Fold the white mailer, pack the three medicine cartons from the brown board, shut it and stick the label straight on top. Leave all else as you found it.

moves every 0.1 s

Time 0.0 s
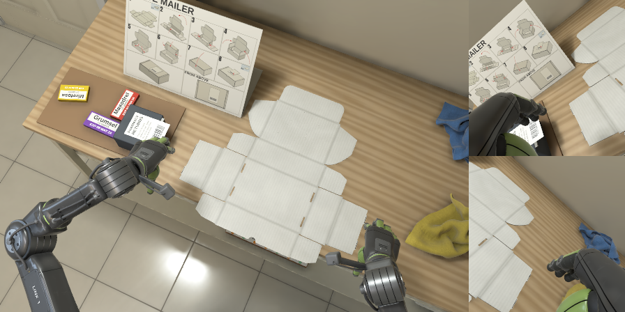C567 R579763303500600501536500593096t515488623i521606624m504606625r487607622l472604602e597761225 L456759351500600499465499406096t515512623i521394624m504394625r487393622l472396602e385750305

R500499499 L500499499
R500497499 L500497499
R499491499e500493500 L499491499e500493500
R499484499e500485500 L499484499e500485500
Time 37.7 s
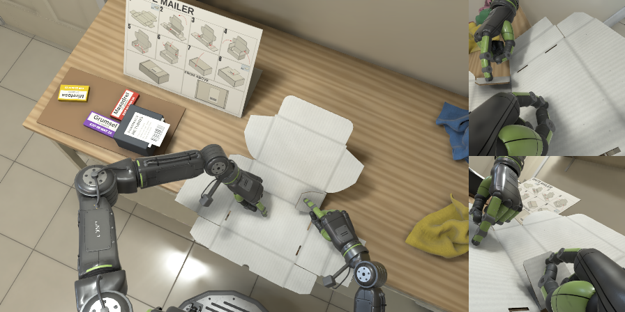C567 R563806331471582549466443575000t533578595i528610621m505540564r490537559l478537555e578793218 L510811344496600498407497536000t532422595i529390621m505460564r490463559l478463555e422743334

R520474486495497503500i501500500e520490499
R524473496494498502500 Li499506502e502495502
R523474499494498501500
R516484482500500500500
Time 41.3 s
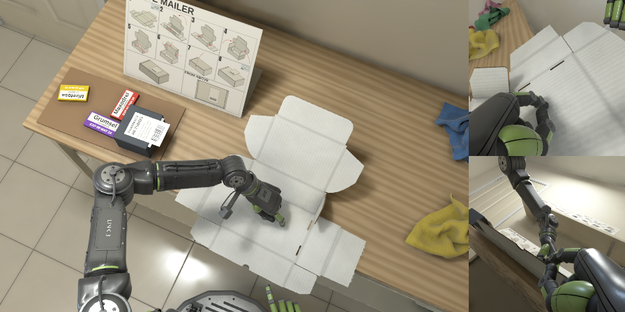C567 R534828282487541590474411537000t533578595i529609622m505540564r490537559l478537555e526785177 L523811337497600498407498536000t532422595i529390621m505460564r490463559l478463555e432743336

R496497522500501500500e505507508 Li498502501
R500487516i499500500
R502478510
R503474507498501500500 Li501504502
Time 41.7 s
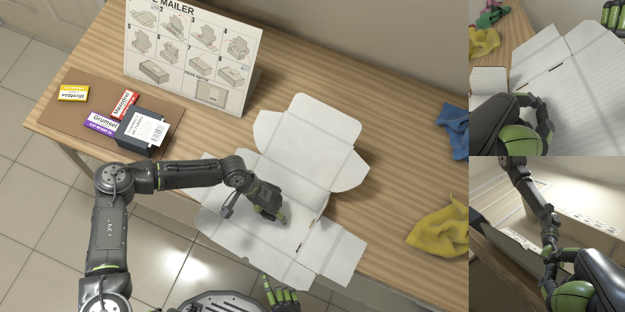C567 R532823288487541590474411536000t533578595i531609621m505540564r490537559l478537555e527786178 L523811337497600498406498535000t532422595i525388620m505460564r490463559l478463555e432743336

R504472507498502499500i497501500 Li502505502
R506472509497503498500i499500500 Li502506502
R509473514495503497500l500501500e511498493 Li505506502
R508476520493504495500i501500500e518502497 Li505507503
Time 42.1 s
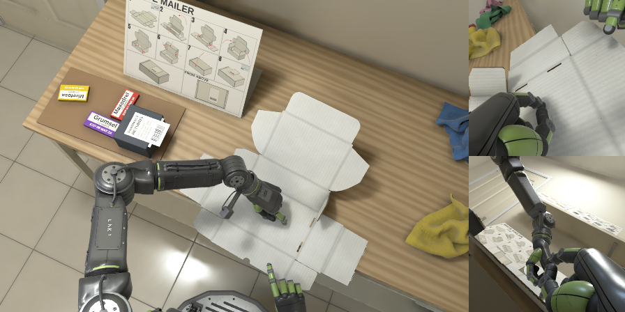C567 R535812293492546589473413542000t533578595i528610621m505540564r490537559l478537555e529784174 L523811337497600498406498535000t532422595i525387620m505460564r490463559l478463555e432743336

R505481525493506494500e521506502 Li504508503
R503486520494505495500e519507505 Li504508503
R502493509e510503502 Li504508503
Re502501501 Li504508503
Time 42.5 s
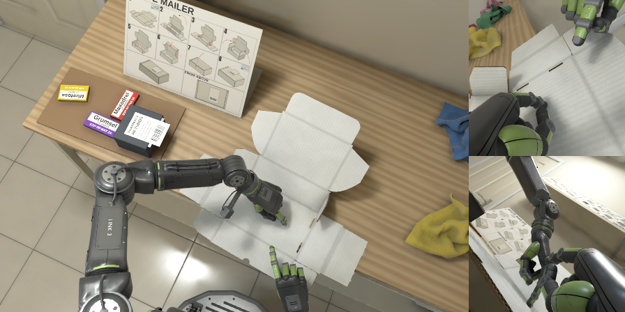C567 R537806301501553585470419551000t533578595i529610621m505540564r490537559l478538554e536787175 L524811338497600498406498534000t532422595i528388621m505460564r490463559l478463555e432743336

Li504508503
Li503509502
hold
Li503508502
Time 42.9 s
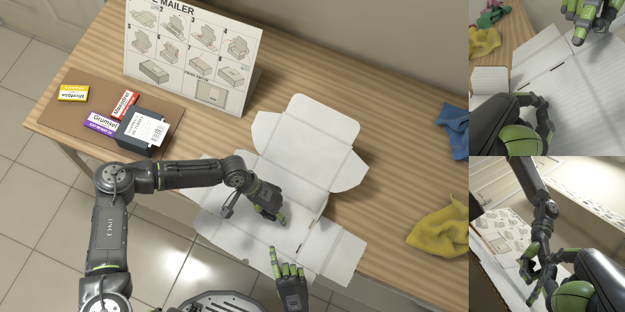C567 R537806301500553585470419551000t533578595i529610621m505540564r490537559l478538554e536787175 L524811337497600498406498534000t532422595i529389621m505460564r490463559l478463555e432743336

R499500499 Li502508503
hold
Li501508503
hold
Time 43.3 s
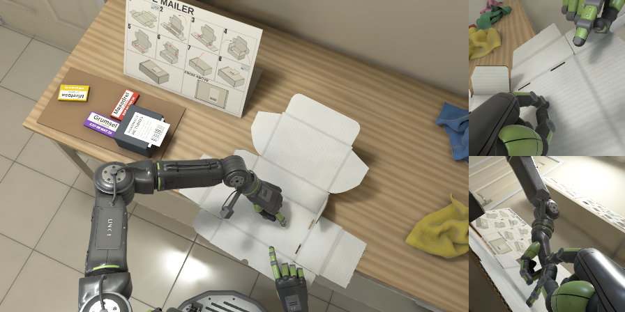C567 R537806300500553585470419551000t533578595i529610621m505540564r490537559l478538554e535787175 L524811337497600498406498535000t532422595i531390621m505460564r490463559l478463555e432743336

Li500509503
R500499501499501500500
R499498510495504498500
R499495519492507495500 Li499508502
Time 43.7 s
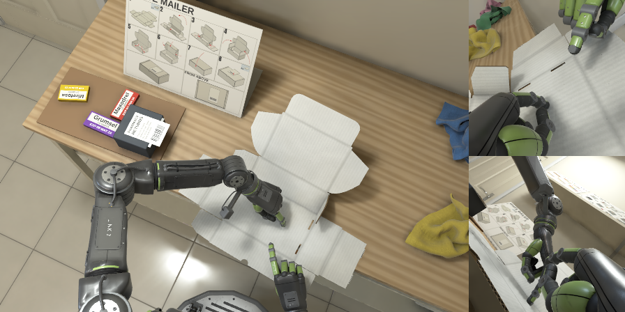C567 R536806302503556583470421554000t533578595i529610621m505540564r490537559l478538554e539787176 L523811337497600498406498535000t532422595i530390621m505460564r490463559l478463555e432743336

R504494520492507494500e594507526
R510499516492506494500e590501536
R512508514490504494500e560498536 Li499508503
R511511513491502495500 Li498508503
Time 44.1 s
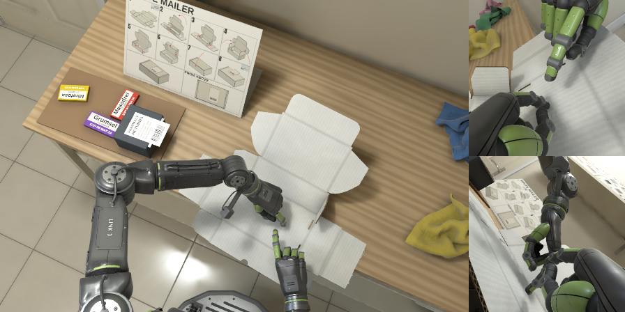C567 R540807311517566573469433567000t533578595i529610621m505540564r490537559l478538554e573789190 L524811337497600498406498535000t532422595i530391622m505460564r490463559l478463555e432743336

R506508509495501497500
Li498507502
hold
Li498507502
hold
